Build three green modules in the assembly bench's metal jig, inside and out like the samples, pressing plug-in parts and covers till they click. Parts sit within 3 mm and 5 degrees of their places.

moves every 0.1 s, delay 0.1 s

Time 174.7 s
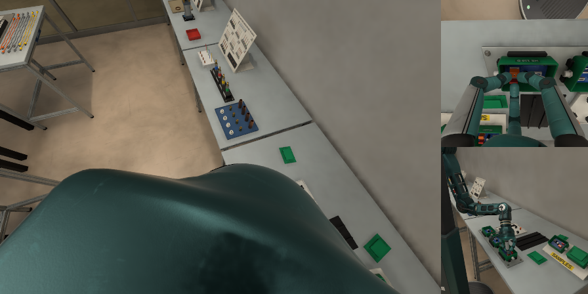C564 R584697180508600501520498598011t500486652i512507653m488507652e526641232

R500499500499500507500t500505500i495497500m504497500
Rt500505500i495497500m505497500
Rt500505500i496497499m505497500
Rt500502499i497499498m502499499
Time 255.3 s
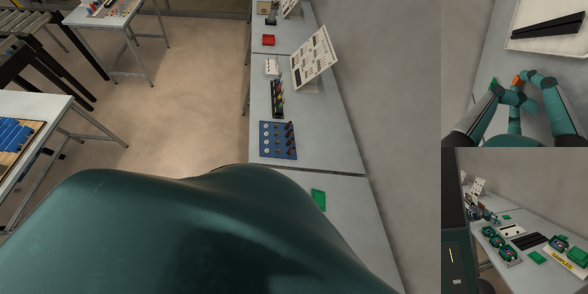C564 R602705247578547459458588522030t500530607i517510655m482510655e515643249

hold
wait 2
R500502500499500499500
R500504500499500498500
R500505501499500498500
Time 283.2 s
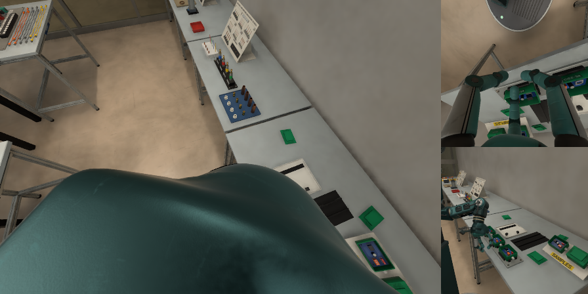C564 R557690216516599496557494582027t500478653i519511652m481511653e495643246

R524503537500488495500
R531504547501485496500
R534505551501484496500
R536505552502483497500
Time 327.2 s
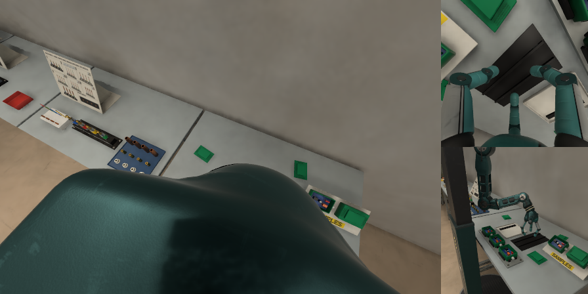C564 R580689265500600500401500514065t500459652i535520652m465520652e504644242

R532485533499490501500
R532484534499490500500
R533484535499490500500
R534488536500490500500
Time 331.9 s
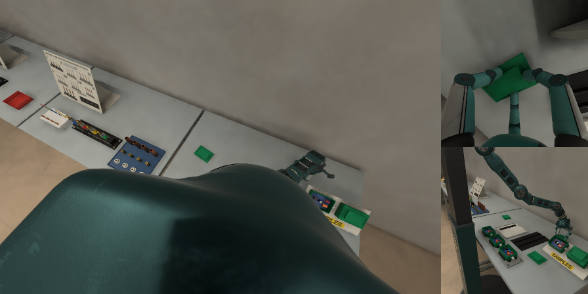C564 R621707307499600496404498472047t500466652i522513650m469518652e553625272

R499499499
R499495499
R500489500
R500486500
R499488500
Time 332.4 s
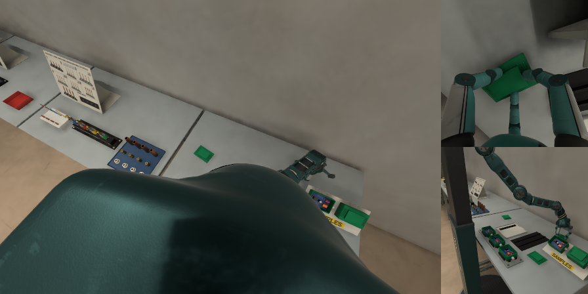C564 R620705307499600495404497472047t500466652i522513650m469518652e551626271

R499492500
R500496500
hold
hold
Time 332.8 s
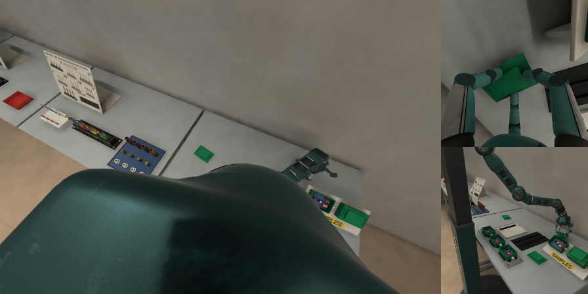C564 R620702307499600495404497472047t500466652i522513650m469518652e550627271

R500494500
R500487500
R500475500
R500464500500501500500
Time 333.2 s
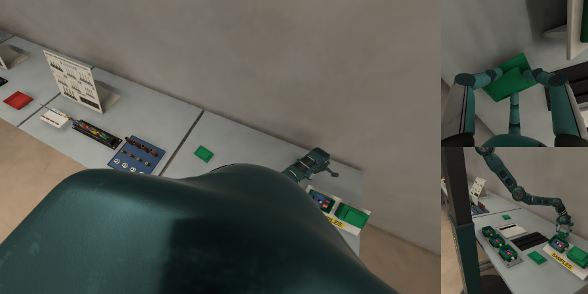C564 R620699307499600495404497472047t500466652i522513650m469518652e549627270

R499458499
R497458497500502500500
R491467487499507501500
R484477475499514501500
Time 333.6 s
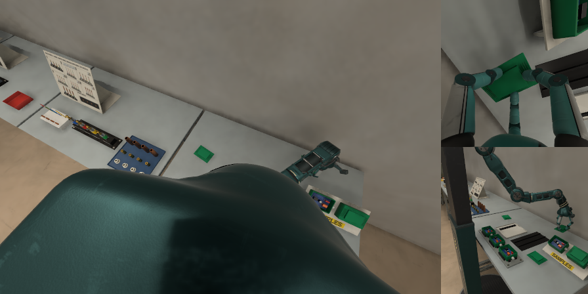C564 R620683306499600496404498473047t500466652i522513650m469518652e548629269

R476489462500521501500
R469496453500526500500
R466500448500529501500
R466501448499530501500
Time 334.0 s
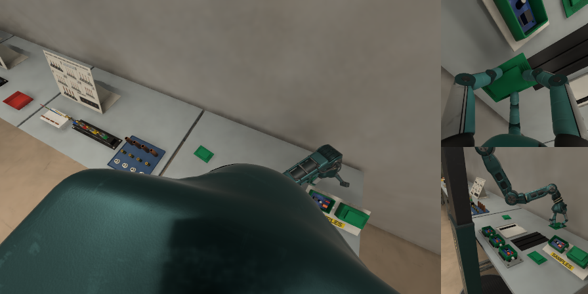C564 R611677292498600496400498500047t500466652i522513650m469518652e539635262

R467501448499530501500
R466502448499529501500
R466502448499529501500
R466502448499529501500
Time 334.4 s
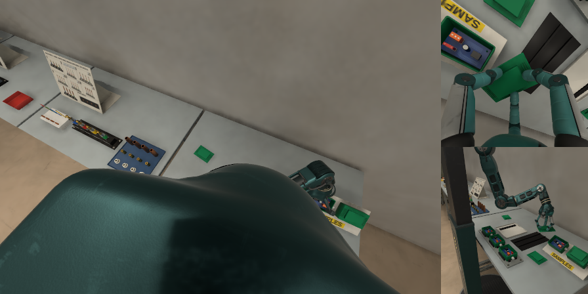C564 R597677271496600498409497541047t500466652i522513650m469518652e527641253

R466506447499530501500
R466511447499530500500
R466515448499529500500
R466518448499529501500
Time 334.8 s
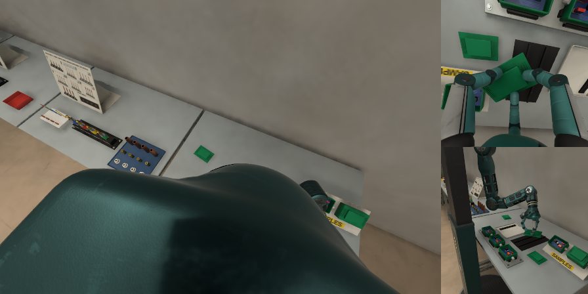C564 R583679250495600500434497575047t500466652i522513650m469518652e514643246

R466519448499529501500
R467519449499529500500
R470519454499526500500
R475518462499521501500
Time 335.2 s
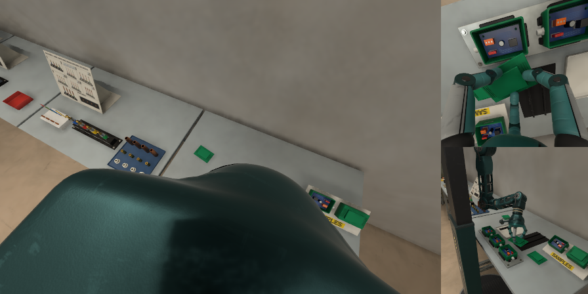C564 R568686228495600503470496595047t500466652i522513650m469518652e502644243

R484514475499514501500
R492510487499507500500
hold
hold
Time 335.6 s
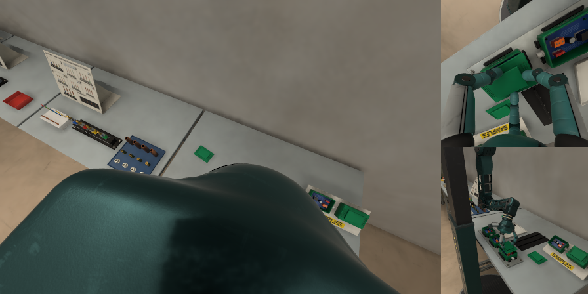C564 R561692217496600504491496600047t500466652i522513650m469518652e498643245

R500500500499500500500
hold
hold
hold
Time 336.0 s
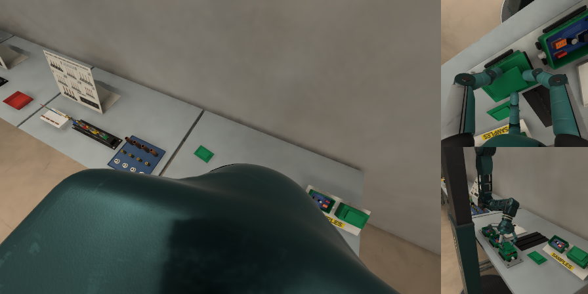C564 R561693217496600503492497600047t500466652i522513650m469518652e498643245

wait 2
R501503500
R502506500500500501500
R502508500
R502508500
R501509500
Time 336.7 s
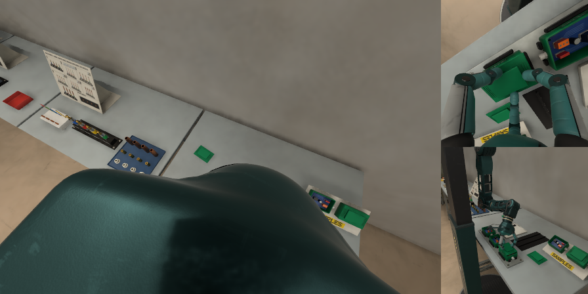C564 R561695217495600503492497600047t500466652i522513650m469518652e498643245

R500510500
R500512500501499500500
R500513501
R501513501
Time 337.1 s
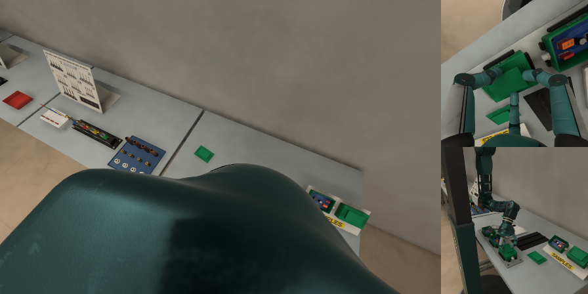C564 R563697216496600502491498600047t500467652i522513650m469518651e499643245

hold
hold
hold
hold
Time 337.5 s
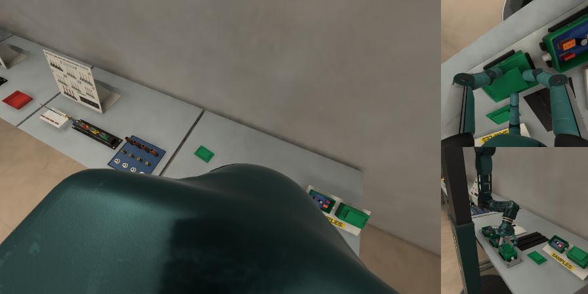C564 R563697216497600501491498600047t500467651i522513650m468518651e499643245

hold
Rt500502500m504498500
Rt500499500m501500500
Ri501501500m499500500
Rt500498500i502501500m498501500
Rt500497501i502501500m498501501
Ri502501500m497502501
Rt500496502m497502502
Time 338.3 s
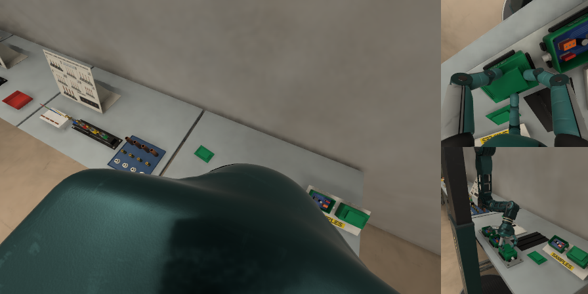C564 R563697216497600501491498600049t500466649i524514650m468519649e499643245

Rm496502503
R501503501t500495503
R501491501t500494503m495503503
R501484501t500494503m495503503
R502484502501499501500t500499501i503502501m499501501
